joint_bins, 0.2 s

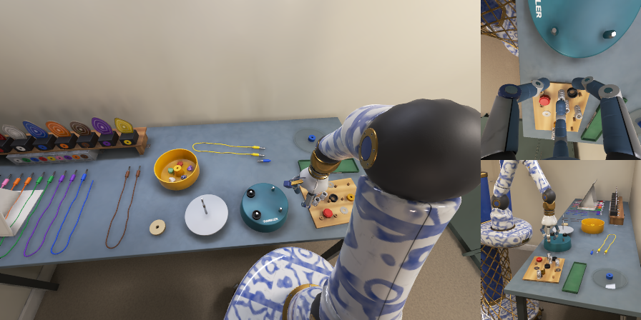R joints -29 18 -20 127 11 37 -3, 403 69 114, -1 1 -100, 100 6 -1, 41, tips 0 -29 147, 25 14 146, -25 14 146. Torso joints 586. Base. Head 19 52. Camera 11 175 753, 58 20 -79, 32 -95 0

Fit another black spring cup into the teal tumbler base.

156 140 131 113 134 131 88 74 128 128 128 128 128 128 128 128 128 128 128 128 128 128 128
